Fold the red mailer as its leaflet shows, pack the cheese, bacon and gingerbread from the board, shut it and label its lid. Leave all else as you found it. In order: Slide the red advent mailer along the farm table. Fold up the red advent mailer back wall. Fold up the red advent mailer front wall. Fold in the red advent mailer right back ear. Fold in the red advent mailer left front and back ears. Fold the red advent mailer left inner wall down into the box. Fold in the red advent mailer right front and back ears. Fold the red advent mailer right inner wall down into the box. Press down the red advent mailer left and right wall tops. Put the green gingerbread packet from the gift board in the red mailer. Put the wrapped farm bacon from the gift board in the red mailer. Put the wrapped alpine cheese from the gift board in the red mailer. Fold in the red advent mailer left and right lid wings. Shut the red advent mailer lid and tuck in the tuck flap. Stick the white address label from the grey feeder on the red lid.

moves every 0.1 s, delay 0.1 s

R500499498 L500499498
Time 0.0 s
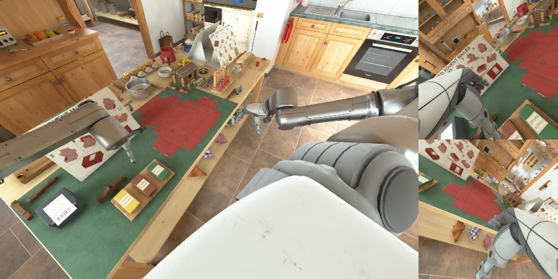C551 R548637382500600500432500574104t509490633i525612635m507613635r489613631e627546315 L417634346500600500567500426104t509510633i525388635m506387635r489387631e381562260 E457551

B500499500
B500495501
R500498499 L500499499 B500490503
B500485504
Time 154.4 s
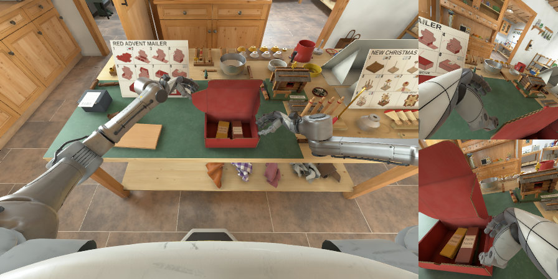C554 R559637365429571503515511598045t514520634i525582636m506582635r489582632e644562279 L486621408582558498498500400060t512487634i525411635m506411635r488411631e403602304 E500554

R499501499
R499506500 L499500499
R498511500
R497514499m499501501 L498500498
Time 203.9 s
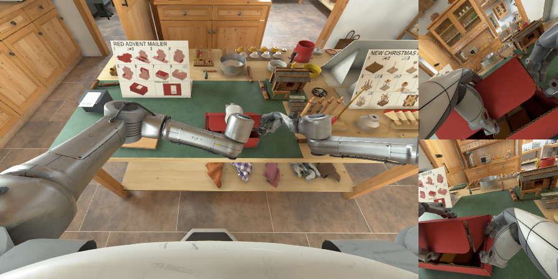C554 R560639367429570502515513598039t514524633i525580635m506580635r489582632e643563281 L530633370501596529499529404092t510499635i525391636m507391635r489389632e441583327 E500554

Lt499508499i500497499m500497500r500498499
Lt499505499
Lt500503499
Li500498499
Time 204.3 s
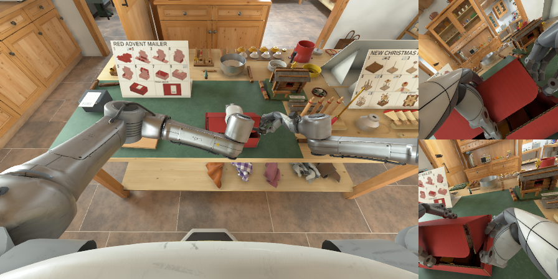C554 R560639367428570502515513598039t514524633i525580635m506580635r489582632e643563281 L530634369501596528499528404104t509511633i525389635m507388635r489387631e441583327 E500554

hold
hold
Lt500498501
Lt500497501i500497499
L499501502498500500500i500496499
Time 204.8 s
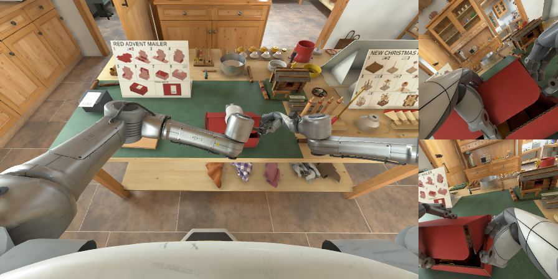C554 R560639366429570502515513598039t514524633i525580635m506580635r489582632e643563281 L530634369500596527499527404104t508513632i525390636m507388635r489387631e441583327 E500554

L500503504496500500500t501495501
L500504505494500500500i500497499
L500505503493500500500t501496501i501500500m499500500
L499504502493500500500i500501500
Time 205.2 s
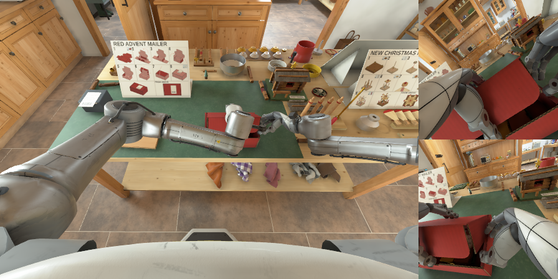C554 R560639367429570502515513598039t514524633i525580635m506580635r489582632e643563281 L530635370500597522499522403104t509511632i525386634m507386635r489387631e441582327 E500554

L499505501494500500500t501496501i500503501
L499505500495500500500t501494501
L499505500496500500500i500505502m500505502r500501501
Li500506502m500506502
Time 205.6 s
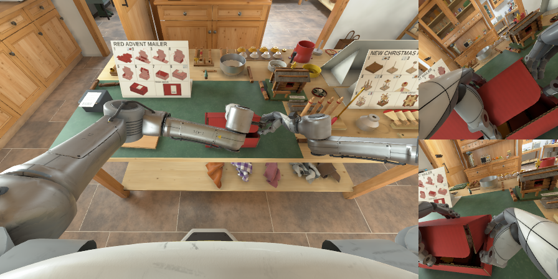C554 R560639367429570502515513598039t514524633i525580635m506580635r489582632e643563281 L530635371500599517499517401104t509511632i525384633m506384634r489386631e441582328 E500554

Li500507502
Lm500507502r500502501
Li499507502m500508502
Li499509503
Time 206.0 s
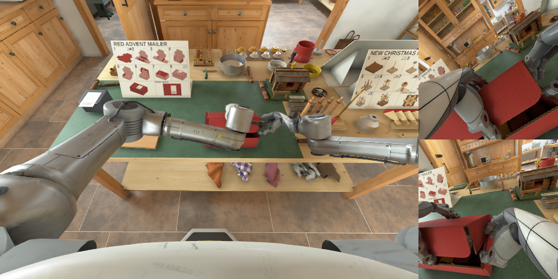C554 R560639367429570502515513598039t514524633i525580635m506580635r489582632e643563281 L530635371500599516499516401104t509509632i525385634m506384634r489386631e441582328 E500554

Lm500508502
Li500509503m500508502
hold
Lr500500499
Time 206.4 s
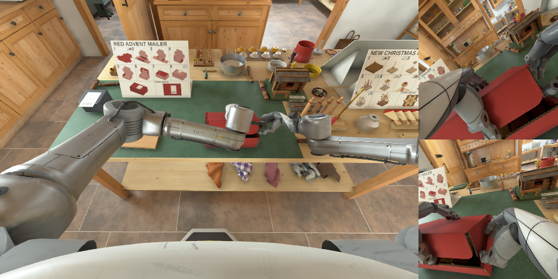C554 R560639367429570502515513598039t514524633i525580635m506580635r489582632e643563281 L530635371500599516499516401104t509509632i525387635m507387635r489387632e441582328 E500554

Li499504501r500499499
Li499503501
Lm499503500
Lt501496501i499502500m499502500
hold
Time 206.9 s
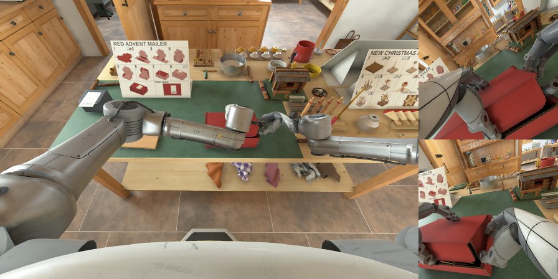C554 R560639367429570502515513598039t514524633i525580635m506580635r489582632e643563281 L530636370500599515499515401103t509509632i525390636m506389636r489387631e441582328 E500554

Lt501495501i500501500
Lm500501500
Lt501495502i500499500
Lt501495502
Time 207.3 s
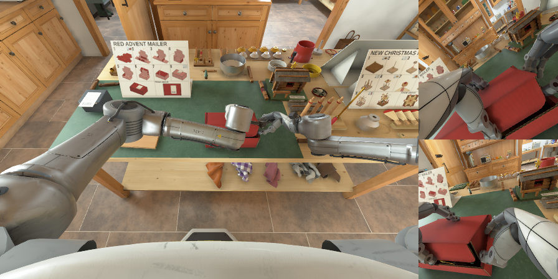C554 R560639367429570502515513598039t514524633i525580635m506580635r489582632e643563281 L530636370500599515499515401102t509508633i525391636m506389636r489387631e441582328 E500554

Li500499499
Lt500498500i500499500m500500501
hold
L500502500498500500500
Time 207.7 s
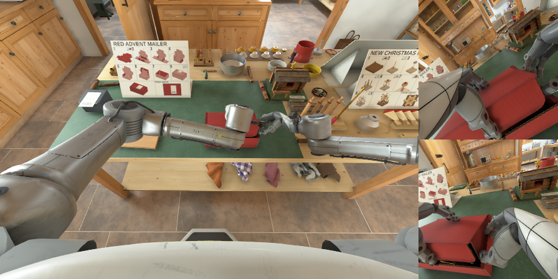C554 R560639367429570502515513598039t514524633i525580635m506580635r489582632e643563281 L530636370500599514499514401103t509508633i525390635m506388636r489387631e441582328 E500554

L500502499497500500500t501496501i500499500m500501500
L500503496496500500500i500499499
L500504489496500500500i500499500
L500504483
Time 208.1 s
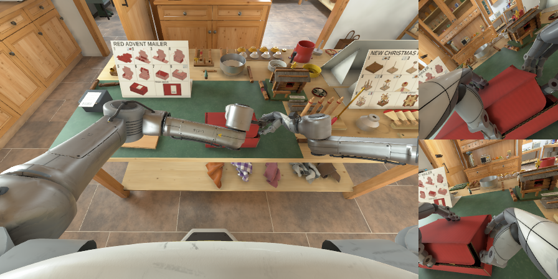C554 R560639367429570502515513598039t514524633i525580635m506580635r489582632e643563281 L530636370500599512499512401104t509509633i525387634m506386635r489387631e441582328 E500554

L500505479t500501500i500504501m501504500e499504498
L500506478t499504499i500503501m501506500
L500506477500500500500i500502501m500507501
L500507477501500500500i500504502
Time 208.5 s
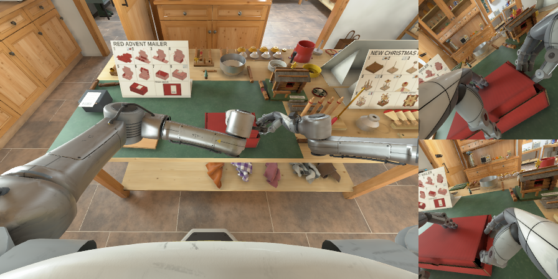C554 R560639366429570502515513598040t514524633i525580635m506580635r489582632e643563281 L530637362500599511499511401104t509507633i525387635m507384635r489387631e440584327 E500554

L500507477502500500500i500503501m499508501
L500508477502500501500t500501500
L500509477502500501500m500509501e503508496
L500511479m500509502
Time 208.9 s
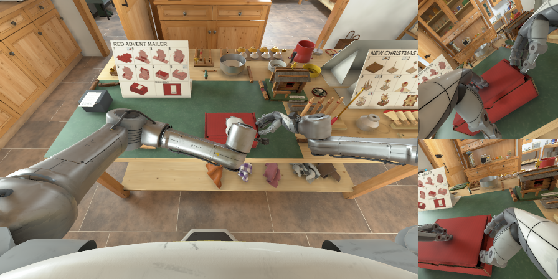C554 R560639367429570502515513598040t514524633i525580635m506580635r489582632e643563281 L530639354500599516499516401104t509510633i525388635m506385634r489387631e441588324 E500554

L500514484499500500500m500510502
L500515488498501500500m500513503
Rt499496501 Lm500517503
L500511495i500508503m500520504
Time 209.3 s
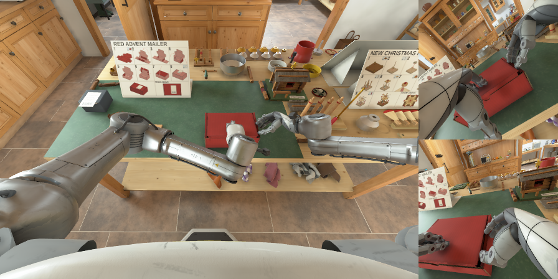C554 R560639367429570502515513598040t514524633i525580635m507580635r489582632e643563281 L530641348500598521499521402104t509510633i525382633m506377633r489385631e442591323 E500554

Li500510504m500522504r500502501
Li500511504m500524504r500503501
Li500513504m500526503
Li500514504m500528503
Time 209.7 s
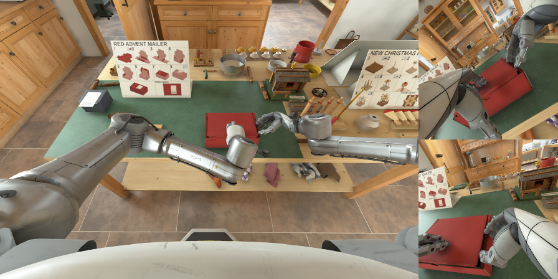C554 R560639367429570502515513598040t514524633i525580635m507580635r489582632e643563281 L530641348500597522499522403104t509510633i525382633m506377633r489385631e442591323 E500554

R500506499502499499500 L500505495495500500500t501494501i500511504m500519503r500505501
R502495500502498498500 L499495495496500500500t501490501i500512503r500508500
R503487501504494497500t500505500i499496500m500496499r500492500 L494482499500500500500t502488501i500509501m500509501r500510500
R502483504506489497500t501518496i499489498m499493498 L483473504504500500500t502489500i500508499m500506499r500510500e484485507
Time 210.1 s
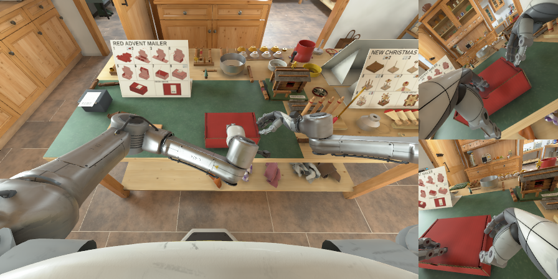C554 R560637366429571501513512598043t514522634i525581635m507581636r489582632e643561280 L529639346500598521499521402092t510503634i525394637m506396636r489392631e441591322 E500554

R501486505507486496500t503531491i499483496m499489497 L471473506508500500500t502490500i500504498m500508499r500510500e474483507
R500490507507484496500t499496501i501501501m500501501r500499500 L463476508510500500500t502491500i500504499m500510500r500510500e467484505
R501492507506483496500t498489504i501504502m500500502r500497500 L460478510511500500500t502491500i500506500m500511500r500511500e464485503
R502493508506483496500t497487505i501503502m500499502r500495500e493497512 L459479512511500500500t502490500i500510500m500511500r500511500e462485501
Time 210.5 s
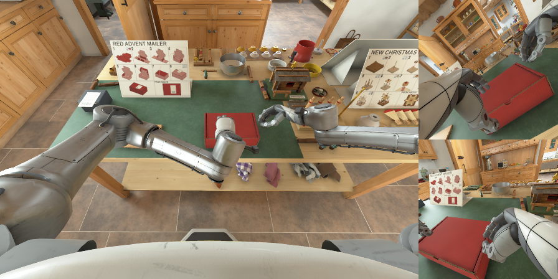C554 R561633368434575493493503600019t517538631i525571634m506574634r489575632e643556283 L517629350500595533499533405071t512490634i525401636m506406635r489405631e431585325 E500554

R502492508506483495500t500500501i500496500r500495500e493499512 L459479512511500500500t502490500i500511500m500511500r500511500e461484498
R501493507506483495500m500495500e492500513 L458479511512500500500t501491500i500511500m500510500r500510500e462484496
R501492507506483496500t501508498i499497499m500497499e491499514 L466483508510500500500t500498500i500511500m500505500r500505500e469486496
R500493507506484496500t502520494i499491497m500494498 L482492504t500498500i500505500m500503500r500504500
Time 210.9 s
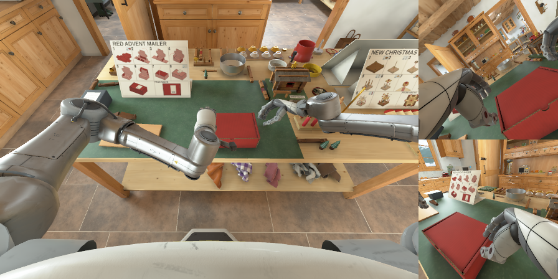C554 R563631371442580484468496595022t516532634i525570635m506571636r489570632e640555287 L500619356501588548499548412046t514479634i525415636m506419635r489418631e415578324 E500554

R501493507506484496500t500499501i500499501m500499500 L495498501t500499500i500505500
R502493507506483496500t499501500i500499500m500498500 Lt500496500m500502500
R501493507506483495500t498489503i501504502m500502501 Lt500501500i500501500m500501500
R500492507506483495500 Lt500499500i500502500
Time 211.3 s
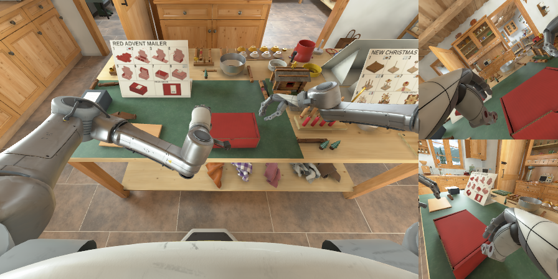C554 R564628374451585479446490584013t517538633i524567635m506568635r489570632e637554292 L498618357501587549499549413040t514477634i525421636m506421635r489421631e411576323 E500554

R499492506506483495500 Li500501500
R500492507506484496500 Lt500499500
R501493506506484496500
R501493506506483496500
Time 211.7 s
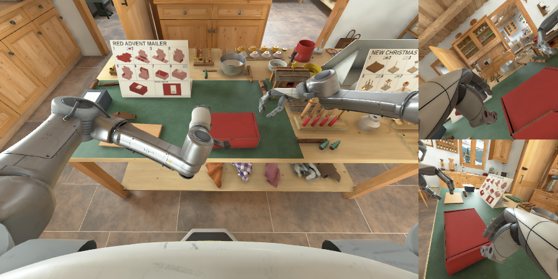C554 R565625377463590476427487567020t516533634i525569636m506569635r489570632e632553299 L498619357501587549499549413039t514477634i525422636m506421635r489421631e411577323 E500554

R500492506506483495500
R500492506506483495500
R500493506506483495500
R500493506506483495500
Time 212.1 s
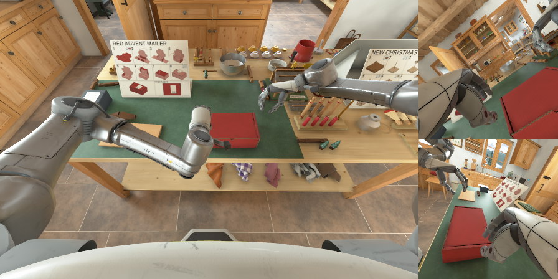C554 R566623380474594476412487546020t516533634i525569636m506569635r489570632e627552305 L498619357501587549499549413039t514477634i525422636m506421635r489421631e411577323 E500554

R500492506506484495500
R500492505506484496500
R501493504505486496500
hold
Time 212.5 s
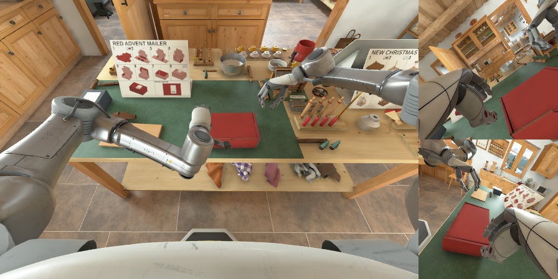C554 R567621383484597480404490525020t516533634i525569636m506569635r489570632e621550310 L498619357501587549499549413039t514477634i525422636m506421635r489421631e411577323 E500554

R499498500501498499500
hold
hold
hold
hold
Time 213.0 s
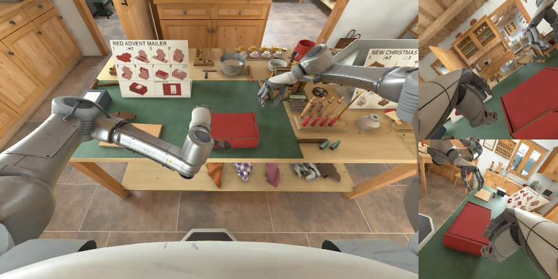C554 R567620384488597481402491518020t516533634i525569636m506569635r489570632e619550312 L498619357501587549499549413039t514477634i525422636m506421635r489421631e411577323 E500554

R498499497 L498499498
R498498497 L498498498
hold
hold
hold
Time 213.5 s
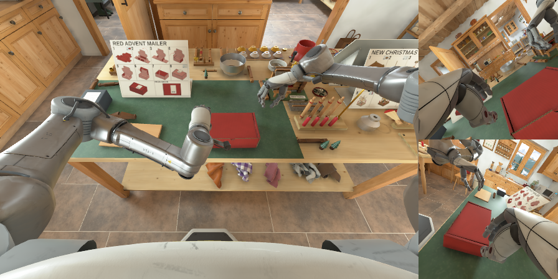C554 R567620383488597481402491518020t516533634i525569636m506569635r489570632e619550312 L498618357501587549499549413039t514477634i525422636m506421635r489421631e411577323 E500554

Le499508496
Le497527486
L499500498e496544476
L499500498501500500500e498551470
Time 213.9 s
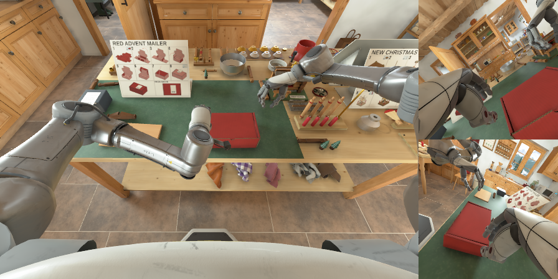C554 R567620383488597481402491518020t516533634i525569636m506569635r489570632e619550312 L498618357501587549499549413039t514477634i525422636m506421635r489421631e410581321 E500554

Le502552466
Le506550464
Le510548462
Le515546460
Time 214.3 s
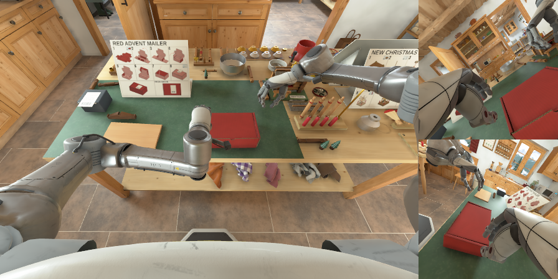C554 R567620383488597481402491518020t516533634i525569636m506569635r489570632e619550312 L498618356501587549499549413039t514477634i525422636m506421635r489421631e411602308 E500554

Le520544458
Le524542457
L499499499e529538456
Le534534455
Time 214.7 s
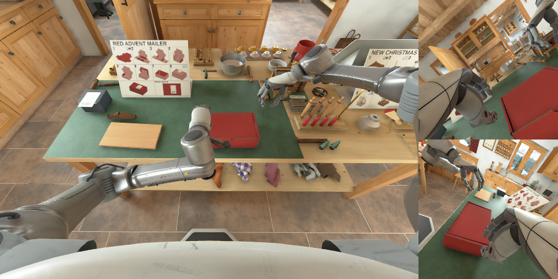C554 R567620383488597481402491518020t516533634i525569636m506569635r489570632e619550312 L498618357501587549499549413039t514477634i525422636m506421635r489421631e418621291 E500554

L495500500t500499500i500502500m500501500r500502500e532528456
L477500503502500500500t501496500i500506500m500505500r500505500e504516468
L457500508504500500500r500505500e471503480
L445500510504500500500t501496500i500505500m500505500r500505500e454496486
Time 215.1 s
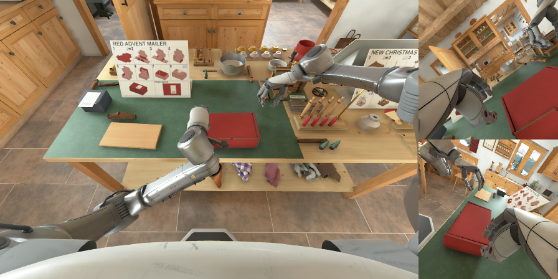C554 R567620383487597481402491518020t516533634i525569636m506569635r489570632e618550312 L494618357501587549498549413036t514476634i525424636m506423635r489423631e427632274 E500554

L444500510504500500500t501496500m500504500r500504500e452492486
L445499510504500500500e453490485
L446498510504500500500t500499500i500502500m500501500e454487484
L446499510504500499500t500493498i500505498m500502499e456485482
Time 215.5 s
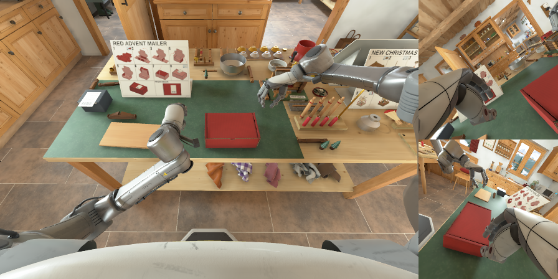C554 R567620383488597481402491518020t516533634i525569636m506569635r489570632e619550312 L472618363501584554498554416026t515471634i525429636m506429635r489429631e407629268 E500554

L445500510504500499500t500499500i501500500m501500500e458483481
L445500510504499500500t500496500i500502500m500501500e461483481
L445500510503499500500t500494499i500503500m500502500
L445499510503500500500t500501500i500499500m500500501
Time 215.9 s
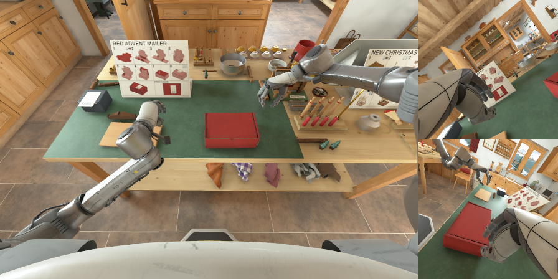C554 R567620383488597481402491518020t516533634i525569636m506569635r489570632e619550312 L452618367502582558498558418021t516468633i525431635m507430635r489429631e389622260 E500554

L445499510504500500500i500497500m500499500
L446499510504500500500t499505501e475482482
L446500510504500500500e478482485
L445500511504500501500
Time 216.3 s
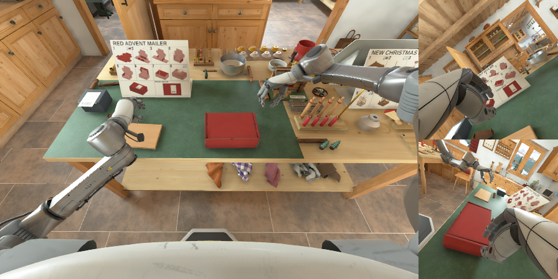C554 R567620383488597481402491518020t516533634i525569636m506569635r489570632e619550312 L427618373502579562498562421023t515469634i525430635m506430635r489429631e376614251 E500554

L446500510503500500500
L446500510503500500500
L446499510504499500500
L446499510504499500500
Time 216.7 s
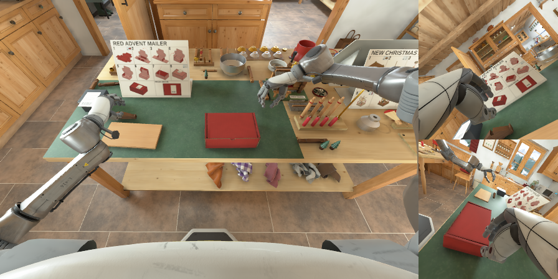C554 R567620383488597481402491518020t516533634i525569636m506569635r489570632e619550312 L404618378502576565498565424024t515470634i525430635m506429635r489429631e369608246 E500554

L446499510504500500500
L446499510504500500500
L446500510
L447499510503499500500
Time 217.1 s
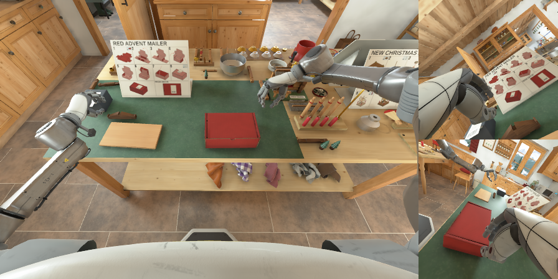C554 R567620383488597481402491518020t516533634i525569636m506569635r489570632e619550312 L384618383503573568498568427024t515470634i525430635m506429635r489429631e366605244 E500554

L447499511504499501500
L448500511504500501500
L450502512503500500500
L455506515502499500500
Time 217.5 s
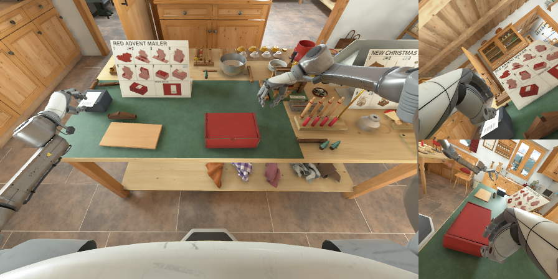C554 R567620383488597481402491518020t516533634i525569636m506569635r489570632e619550312 L359619389503569572497572431024t515470634i525430635m506429635r489429631e365602249 E500554

L463512518502499500500
L473516520
L481517520
L489513515
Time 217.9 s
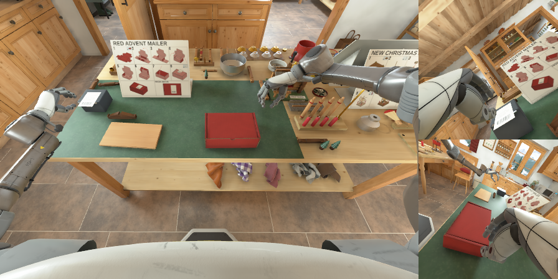C554 R567620383488597481402491518020t516533634i525569636m506569635r489570632e620550312 L344622395503567574498574433024t515470634i525430635m506429635r489429631e367600261 E500554

L495509510
L498504504
hold
hold
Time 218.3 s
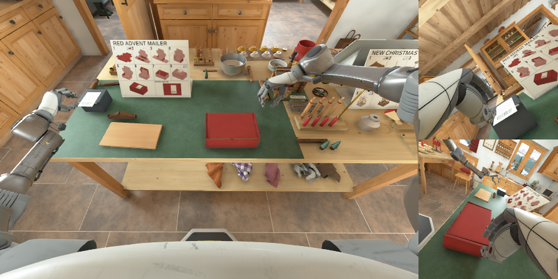C554 R567620383488597481402491518020t516533634i525569636m506569635r489570632e620550312 L339628402503567574498574433024t515470634i525430635m506429635r489429631e370600270 E500554

hold
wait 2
L503498498
hold
hold
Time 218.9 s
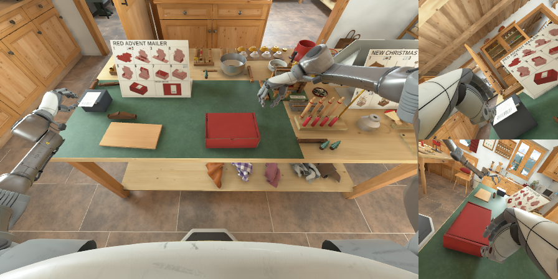C554 R567620383488597481402491518020t516533634i525569636m506569635r489570632e620550312 L339628402502567574498574433024t515470634i525430635m506429635r489429631e370600270 E500554

hold
L503509502
L504519506
L504524508
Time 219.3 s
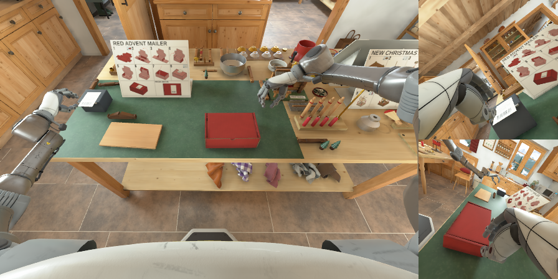C554 R567620383488597481402491518020t516533634i525569636m506569635r489570632e620550312 L340629402502567574498574433024t515470634i525430635m506429635r489429631e371600270 E500554

L503522508
L503517509
L503511511
L502506513
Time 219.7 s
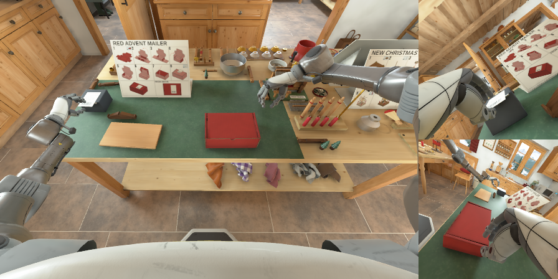C554 R567620383488597481402491518020t516533634i525569636m506569635r489570632e620550312 L341639406503567574498574433024t515470634i525430635m506429635r489429631e378602279 E500554

L501503513t500498500i500501500m500501500r500502500
L501501508t501495500i500504500m500504500r500505500
L501500501
L501499497t501496500i500504500m500504500r500505500
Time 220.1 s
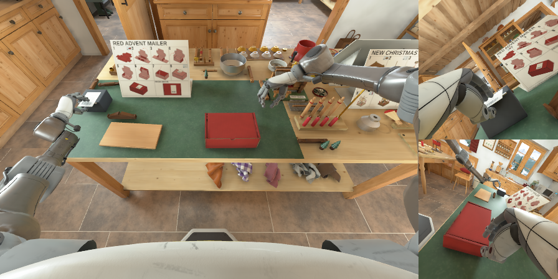C554 R567620383488597481402491518020t516533634i525569636m506569635r489570632e620550312 L341642411502567574498574433021t516468634i525431635m506430635r489431631e383599290 E500554

L500497495t500497500i500504500m500504500r500505500
L501496496t500497500i500504500m500504500r500505500
L501496496t500497500i500505500m500504500r500505500
L501496496t500497500i500505500m500505500r500505500
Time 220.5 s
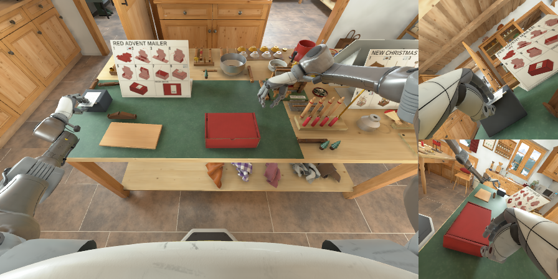C554 R567620383488597481402491518020t516533634i525569636m506569635r489570632e620550312 L341642411502567574498574433011t516463634i525436635m506436635r489437631e383600289 E500554

L501496496t500497500i500505500r500505500
L501496496t501497500i500505500m500505500r500504500
Lt500497499i499502499m500501499
Lt501490496i499506497m500502498
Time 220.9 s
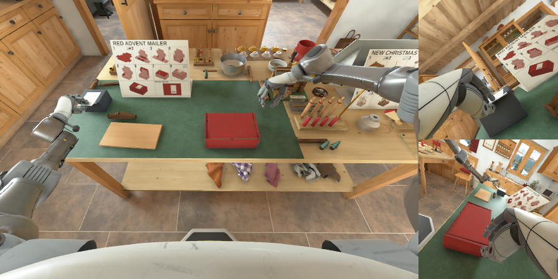C554 R567620383488597481402491518020t516533634i525569636m506569635r489570632e620550312 L341641410502567574498574433004t517461634i525440636m506440636r489443632e381600287 E500554

L501497498t502482493i498509495m500504497
L501489501t502482493i498511496m500505498r500504498
L501480503t501484494m500505498r500505498
L501475505t500486495i498510496r500506497
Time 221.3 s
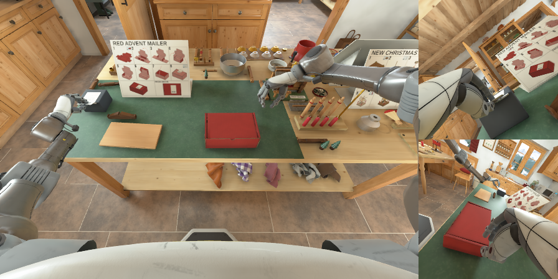C554 R567620383488597481402491518020t516533634i525569636m506569635r489570632e620550312 L341639410502567574498574433000t518455632i525442635m507441634r489443632e380600286 E500554

L502475506t500487495i498510496m499505498
L502475507t500487495i498511495r499500500
L502475507t500487495m499506498r500499501
L501474507t500487495
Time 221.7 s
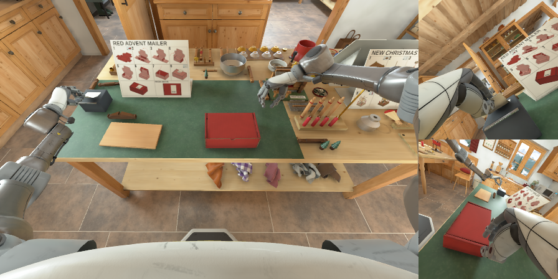C554 R567620383488597481402491518020t516533634i525569636m506569635r489570632e620550312 L341630413502567574498574433000t518454632i524443635m506442634r489448629e377597285 E500554

L501474505t499487495
L501470501t499486495
L500466497t499486495r500501500
L500460493t499486495
